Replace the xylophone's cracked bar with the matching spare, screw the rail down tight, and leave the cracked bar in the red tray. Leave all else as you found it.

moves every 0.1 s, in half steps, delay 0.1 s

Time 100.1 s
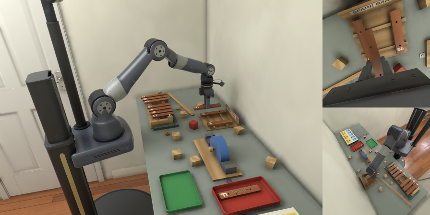C527 R553663561500600500513500401029e487562529

R401498554502498500500
R402498552
R404498552500498502500
R403498554500498502500
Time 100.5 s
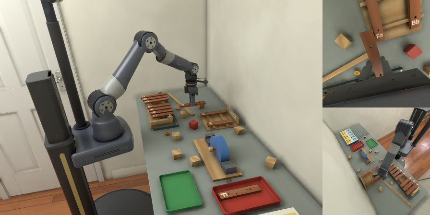C527 R532663573501600500514500401029e475553534

R404498552500498500500
R404498552502498500500
R404496552
R404496552500498500500
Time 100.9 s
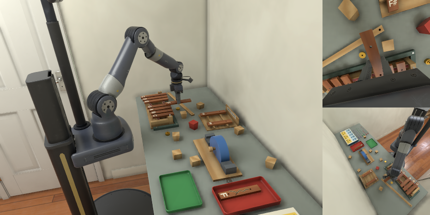C527 R511663585500600500515500401029e465549540

R404498550500498500500
R404500552
R413500548
R430506539
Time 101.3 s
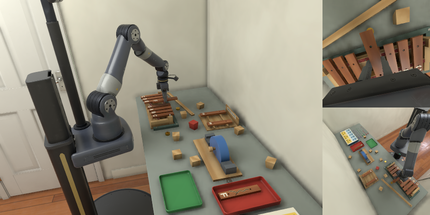C527 R489663596500600500516500401029e454546546

R453512524500498500500
R476514510
R491514503
R500508498
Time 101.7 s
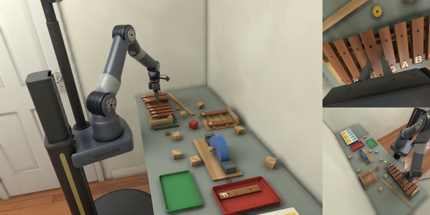C527 R478665603500600500517500401029e449547550

R500504498
hold
hold
hold
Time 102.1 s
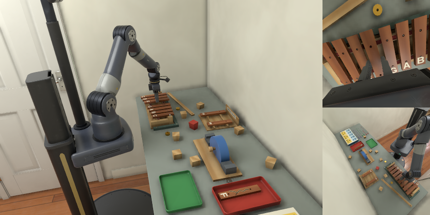C527 R478667603500600500517500401029e450548551

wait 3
R500500498502500500508
R498504498
R498508498
R498510498
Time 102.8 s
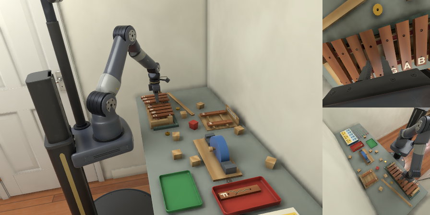C527 R478667603500600501517501401029e450548551

R498508498
R498508498
R500510498
R500510498
